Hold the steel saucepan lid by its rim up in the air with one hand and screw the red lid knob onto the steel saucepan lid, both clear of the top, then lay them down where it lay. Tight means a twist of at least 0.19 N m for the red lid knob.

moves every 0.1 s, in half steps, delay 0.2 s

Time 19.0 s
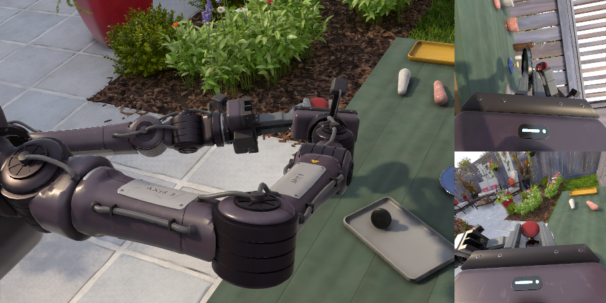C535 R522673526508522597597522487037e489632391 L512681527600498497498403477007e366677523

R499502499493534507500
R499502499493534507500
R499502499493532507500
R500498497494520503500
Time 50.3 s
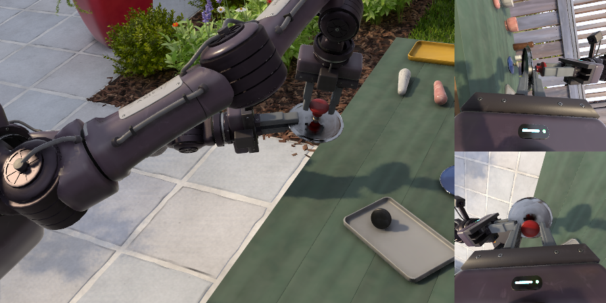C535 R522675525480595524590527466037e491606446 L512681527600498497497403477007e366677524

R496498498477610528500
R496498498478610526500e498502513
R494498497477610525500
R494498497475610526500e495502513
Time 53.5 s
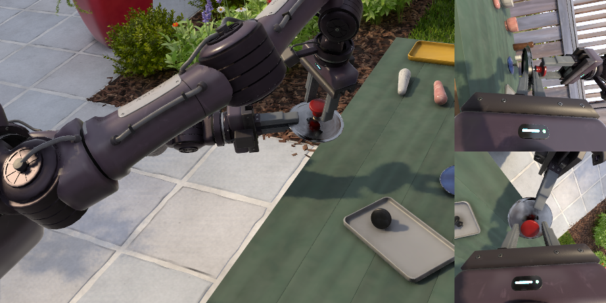C535 R522675525480595523431470566046e490603447 L512681527600498497498403477007e366676523

R497498497520398475500
R497498497520398475500e496498510
R496498498520398475500
R496498498520398475500e498506510
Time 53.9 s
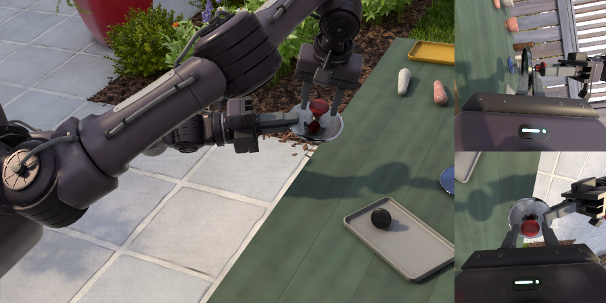C535 R522675525480595523402479502046e490601446 L512681527600498497498403477007e366677523

R496496498522398474500
R497500497520398475500e500508508
R496498498520398475500
R496500498520398475500e498504510
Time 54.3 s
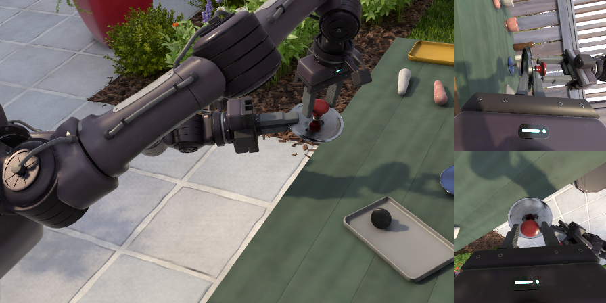C535 R522675525481595523428502431046e490601446 L512681527600498497498403477007e366677523

R496496498522398474500
R497498497520398475500e500508508
R496496498520398475500
R496500498520398475500e498504507
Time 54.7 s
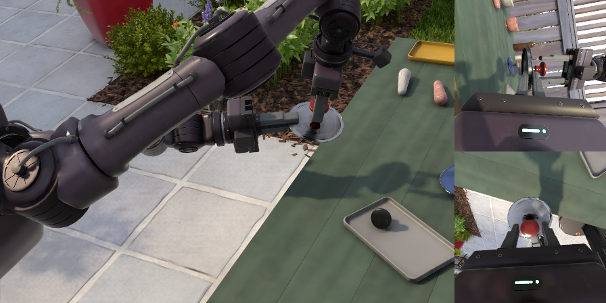C535 R522675525481595523509525404046e490601446 L512681527600498497498403477007e366677523

R496498498522398474500e500504508
R497498497522398476500e500508508
R496496498522398476500e500506511
R496498498520398475500
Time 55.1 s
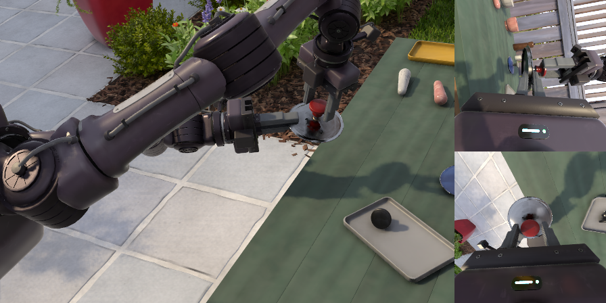C535 R522675525480595524571530437046e490601445 L512681527600498497498403477007e366677523

R496498498522398474500e498502510
R496496498522398474500e501508510
R497500497520398475500e498506513
R496498498520398475500e497502511
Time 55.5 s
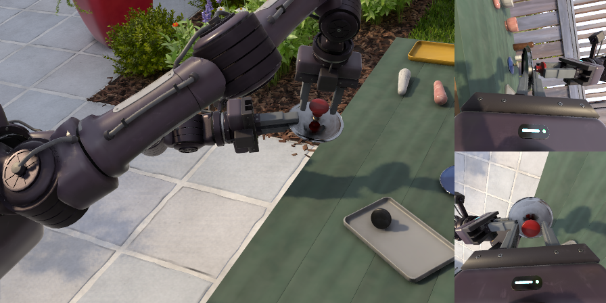C535 R522675525481595524597515520046e490601445 L512681527600498497498403477007e366677523

R496498498520398475500
R496498498519404476488e496496510
R496498498513440485500
R497498497504480496500
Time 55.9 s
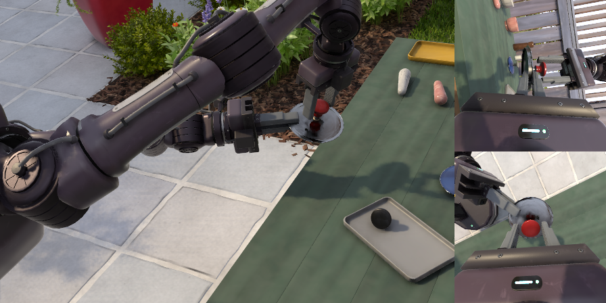C535 R521675525481595523564494577046e489600446 L512681527600498497498403477007e366677523

hold
R496498498500500500500
hold
R496498498499508501500
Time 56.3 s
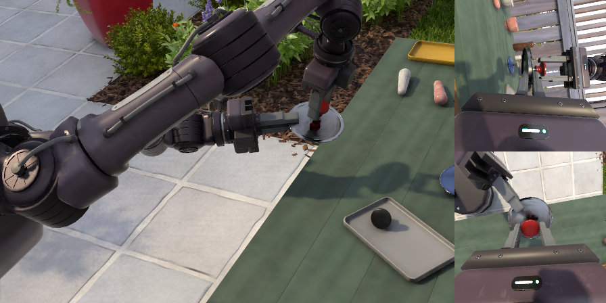C535 R522675525480595523557492582037e489600446 L512681527600498497498403477007e366677523

R496498498491548511500
R496498498483588522500
R496498498478606526500
R496498498478610526500
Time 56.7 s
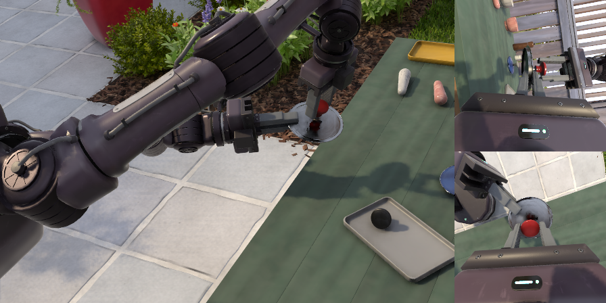C535 R522675525480595524587506549037e490602446 L512681527600498497498403477007e366677523

R496498498478610526500
R496498498477610528500e498510513
R496498498477610528500e495500513
R496498498477610525500e497500511
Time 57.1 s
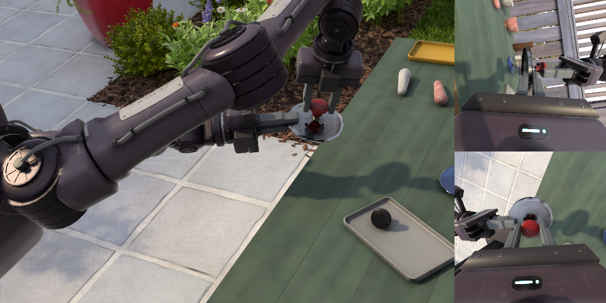C535 R522675525480595524594525477037e491606446 L512681527600498497498403477007e366677523

R496498498477610525500e497500511
R496498498478610526500e498504510
R496498498478610526500e498502513
R496500498477610528500e497502514
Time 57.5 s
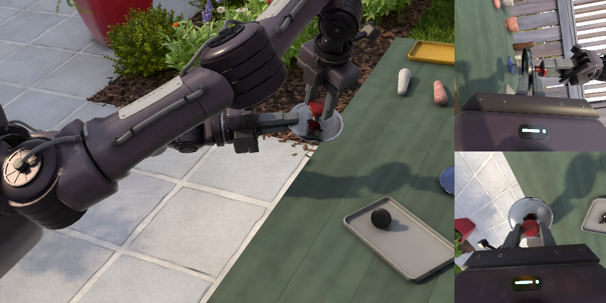C535 R522675525480595524528529409037e491606446 L512681527600498497498403477007e366677523

R496498498475610526500e495500513
R494498497475610526500e495500513
R494498497477610528500e497502511
R494498497477610528500e497502514
